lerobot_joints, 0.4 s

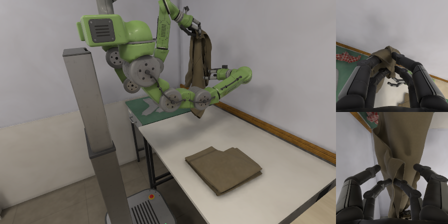R joints -1 35 29 43 120 -114 -125, 640 63 388, -4 99 -14, -100 -4 0, 72, tips 18 -32 146, 18 56 147, -18 8 145, -18 -8 145. L joints -13 21 89 61 107 149 -128, 582 130 636, 84 0 -54, 19 -94 29, 0, tips 19 4 147, 18 -12 147, -18 -5 147, -18 10 148. Torso joints 761. Base. Camera -119 -820 684, 39 81 -44, 89 -46 -6
{"right_j1.pos": -1.2, "right_j2.pos": 35.2, "right_j3.pos": 29.1, "right_j4.pos": 43.0, "right_j5.pos": 120.5, "right_j6.pos": -114.2, "right_j7.pos": -125.3, "right_grip.pos": 57, "right_thumb_x.pos": 18.3, "right_thumb_y.pos": -32.4, "right_thumb_z.pos": 146.4, "right_index_x.pos": 18.4, "right_index_y.pos": 56.0, "right_index_z.pos": 146.7, "right_middle_x.pos": -18.4, "right_middle_y.pos": 8.3, "right_middle_z.pos": 145.5, "right_ring_x.pos": -18.4, "right_ring_y.pos": -7.6, "right_ring_z.pos": 144.8, "left_j1.pos": -13.3, "left_j2.pos": 20.6, "left_j3.pos": 88.8, "left_j4.pos": 60.7, "left_j5.pos": 107.2, "left_j6.pos": 148.6, "left_j7.pos": -127.9, "left_grip.pos": 0, "left_thumb_x.pos": 19.2, "left_thumb_y.pos": 4.3, "left_thumb_z.pos": 147.3, "left_index_x.pos": 18.4, "left_index_y.pos": -11.9, "left_index_z.pos": 146.8, "left_middle_x.pos": -18.4, "left_middle_y.pos": -4.5, "left_middle_z.pos": 146.6, "left_ring_x.pos": -18.4, "left_ring_y.pos": 10.3, "left_ring_z.pos": 148.0, "t1.pos": 760.6, "forward.pos": 0.0, "left.pos": 0.0, "turn_left.pos": 0.0}

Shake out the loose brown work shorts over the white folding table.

{"right_j1.pos": -1.2, "right_j2.pos": 35.0, "right_j3.pos": 27.7, "right_j4.pos": 42.7, "right_j5.pos": 123.0, "right_j6.pos": -112.6, "right_j7.pos": -128.3, "right_grip.pos": 57, "right_thumb_x.pos": 18.3, "right_thumb_y.pos": -32.3, "right_thumb_z.pos": 147.0, "right_index_x.pos": 18.4, "right_index_y.pos": 55.4, "right_index_z.pos": 146.0, "right_middle_x.pos": -18.4, "right_middle_y.pos": 0.7, "right_middle_z.pos": 142.0, "right_ring_x.pos": -18.4, "right_ring_y.pos": -1.1, "right_ring_z.pos": 142.6, "left_j1.pos": -13.3, "left_j2.pos": 20.5, "left_j3.pos": 88.8, "left_j4.pos": 60.8, "left_j5.pos": 107.1, "left_j6.pos": 148.5, "left_j7.pos": -128.0, "left_grip.pos": 0, "left_thumb_x.pos": 18.6, "left_thumb_y.pos": -23.7, "left_thumb_z.pos": 129.3, "left_index_x.pos": 18.4, "left_index_y.pos": 27.9, "left_index_z.pos": 120.5, "left_middle_x.pos": -18.4, "left_middle_y.pos": 33.3, "left_middle_z.pos": 119.2, "left_ring_x.pos": -18.4, "left_ring_y.pos": -29.6, "left_ring_z.pos": 119.8, "t1.pos": 760.7, "forward.pos": 0.1, "left.pos": -0.1, "turn_left.pos": 0.0}
